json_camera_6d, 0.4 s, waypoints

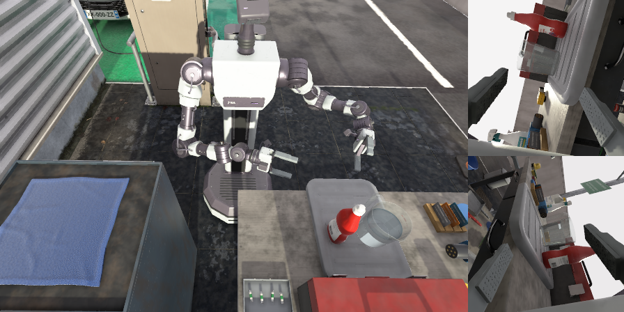R 236 50 946, 93 30 -21, 2 -61 -79, 104. L 549 20 975, -31 75 -58, -1 61 79, 104. Camera 1753, 1 -61 -79
{"right": {"position": [0.236, 0.050, 0.946], "rotation": [0.360, -0.734, 0.576, 0.018, -0.612, -0.791], "gripper": 0.104}, "left": {"position": [0.549, 0.020, 0.975], "rotation": [-0.949, -0.256, 0.182, -0.012, 0.610, 0.792], "gripper": 0.104}}

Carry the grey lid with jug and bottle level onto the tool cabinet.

{"right": {"position": [0.237, 0.068, 0.969], "rotation": [0.361, -0.733, 0.576, 0.018, -0.612, -0.791], "gripper": 0.104}, "left": {"position": [0.550, 0.039, 0.998], "rotation": [-0.949, -0.256, 0.183, -0.012, 0.610, 0.793], "gripper": 0.104}}
